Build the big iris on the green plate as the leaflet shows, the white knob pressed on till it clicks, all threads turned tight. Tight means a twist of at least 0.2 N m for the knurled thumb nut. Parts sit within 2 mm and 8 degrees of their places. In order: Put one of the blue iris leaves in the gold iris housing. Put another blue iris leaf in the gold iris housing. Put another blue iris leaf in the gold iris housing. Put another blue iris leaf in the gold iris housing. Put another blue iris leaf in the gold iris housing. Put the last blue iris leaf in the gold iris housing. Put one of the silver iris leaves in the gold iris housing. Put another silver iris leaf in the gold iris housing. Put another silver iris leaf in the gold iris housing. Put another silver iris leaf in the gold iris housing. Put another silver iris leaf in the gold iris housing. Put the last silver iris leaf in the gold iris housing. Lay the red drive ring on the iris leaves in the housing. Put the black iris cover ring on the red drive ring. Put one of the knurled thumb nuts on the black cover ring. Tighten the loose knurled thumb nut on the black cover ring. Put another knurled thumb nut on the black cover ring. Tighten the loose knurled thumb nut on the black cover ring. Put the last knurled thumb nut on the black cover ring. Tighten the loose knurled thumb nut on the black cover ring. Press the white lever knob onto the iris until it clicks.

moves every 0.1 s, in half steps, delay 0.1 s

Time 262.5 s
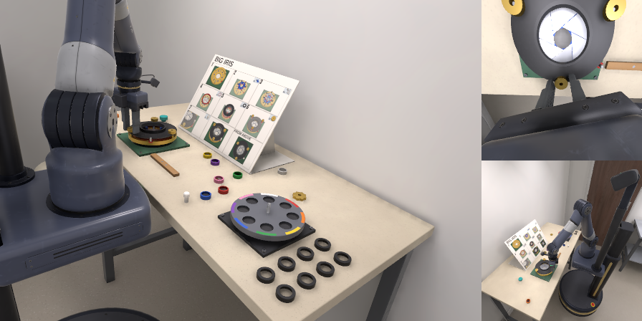C525 R421602511501600500594500466031e424478456

R500498498498382500500
R500498500498380500500
R500498500500382500500
R502498498500382500500
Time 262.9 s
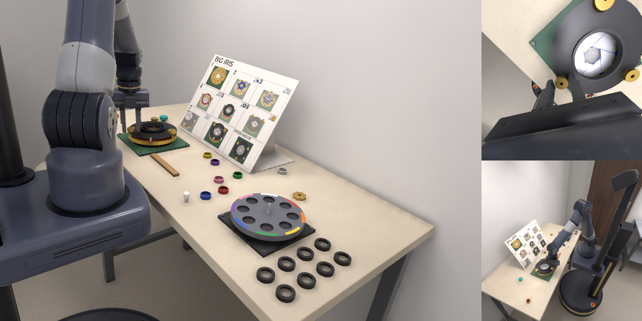C525 R421601511501600500586499552031e424478456

R502500498500382500500
R502500498498384500500
R500498498498382500500
R500498498500380500500
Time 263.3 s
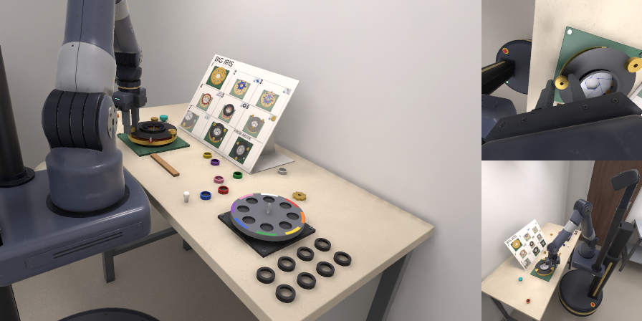C525 R421601511501600500514500599031e424478456

R502498498500380500500
R502500498500382500500
R500500500500382500500
R500498498498390500469
